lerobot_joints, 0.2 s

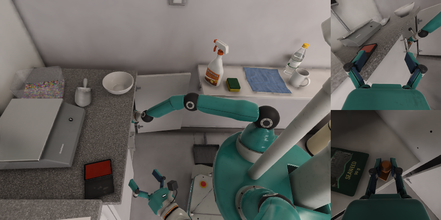R joints 10 88 44 45 -21 123, 809 -268 50, 80 -21 -56, -25 -97 0, 23. L joints 26 24 138 114 66 -26, 508 187 361, 80 -60 -7, -57 -70 -44, 96. Torso joints 313. Camera 396 442 1048, 12 -64 -76, -97 -24 5
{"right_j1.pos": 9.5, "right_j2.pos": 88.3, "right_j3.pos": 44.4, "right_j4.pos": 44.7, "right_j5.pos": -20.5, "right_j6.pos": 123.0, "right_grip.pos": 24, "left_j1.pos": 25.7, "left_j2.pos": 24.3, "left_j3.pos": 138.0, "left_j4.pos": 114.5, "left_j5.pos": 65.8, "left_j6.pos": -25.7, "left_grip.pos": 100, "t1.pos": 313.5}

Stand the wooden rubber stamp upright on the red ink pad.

{"right_j1.pos": 9.2, "right_j2.pos": 84.5, "right_j3.pos": 51.0, "right_j4.pos": 40.8, "right_j5.pos": -22.7, "right_j6.pos": 127.5, "right_grip.pos": 0, "left_j1.pos": 25.7, "left_j2.pos": 24.3, "left_j3.pos": 138.0, "left_j4.pos": 114.4, "left_j5.pos": 65.8, "left_j6.pos": -25.7, "left_grip.pos": 100, "t1.pos": 313.5}
